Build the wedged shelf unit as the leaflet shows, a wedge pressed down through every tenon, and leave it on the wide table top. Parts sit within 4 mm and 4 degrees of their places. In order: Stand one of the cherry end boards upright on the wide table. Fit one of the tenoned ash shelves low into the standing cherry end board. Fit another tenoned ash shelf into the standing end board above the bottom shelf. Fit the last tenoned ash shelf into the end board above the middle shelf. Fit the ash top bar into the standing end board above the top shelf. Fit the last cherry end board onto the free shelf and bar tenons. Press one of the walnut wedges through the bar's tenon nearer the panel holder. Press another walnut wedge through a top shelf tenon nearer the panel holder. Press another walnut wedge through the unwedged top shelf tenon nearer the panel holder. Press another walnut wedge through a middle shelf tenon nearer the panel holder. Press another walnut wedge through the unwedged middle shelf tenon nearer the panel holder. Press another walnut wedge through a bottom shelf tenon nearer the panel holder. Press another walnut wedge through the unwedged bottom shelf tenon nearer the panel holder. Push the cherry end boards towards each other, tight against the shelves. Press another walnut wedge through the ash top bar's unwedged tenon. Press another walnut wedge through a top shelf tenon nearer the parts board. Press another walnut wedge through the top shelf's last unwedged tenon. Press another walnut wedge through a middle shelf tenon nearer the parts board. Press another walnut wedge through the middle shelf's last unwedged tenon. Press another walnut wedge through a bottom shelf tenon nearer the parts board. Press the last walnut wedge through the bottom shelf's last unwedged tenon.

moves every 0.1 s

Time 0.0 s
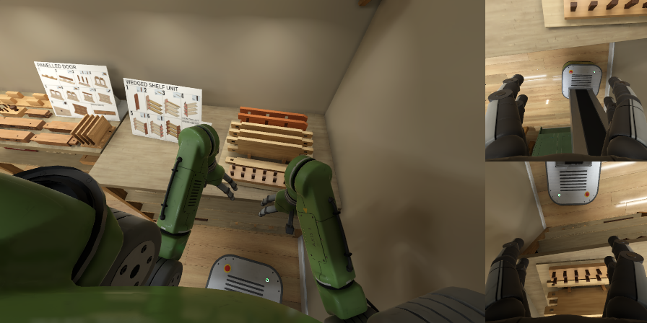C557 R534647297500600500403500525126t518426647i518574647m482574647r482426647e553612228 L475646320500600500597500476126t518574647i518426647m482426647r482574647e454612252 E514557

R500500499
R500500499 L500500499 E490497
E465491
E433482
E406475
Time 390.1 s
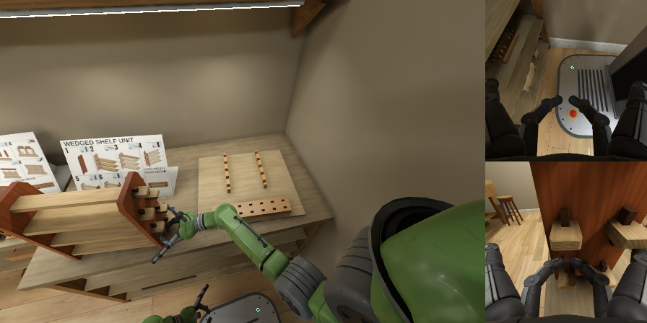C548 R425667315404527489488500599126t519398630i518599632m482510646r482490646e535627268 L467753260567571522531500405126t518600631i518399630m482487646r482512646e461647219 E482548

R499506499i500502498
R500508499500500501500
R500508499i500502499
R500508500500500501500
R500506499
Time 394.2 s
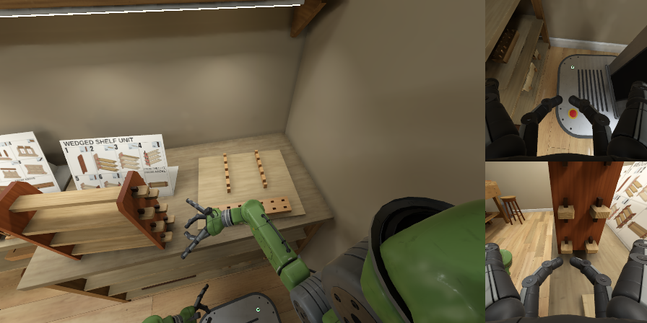C548 R448665318404526488488500599126t519399630i518601631m482513646r482487646e543626260 L467753260567571522531500405126t518600631i518399630m482487646r482512646e462647219 E482548

hold
hold
hold
hold
hold
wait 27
done
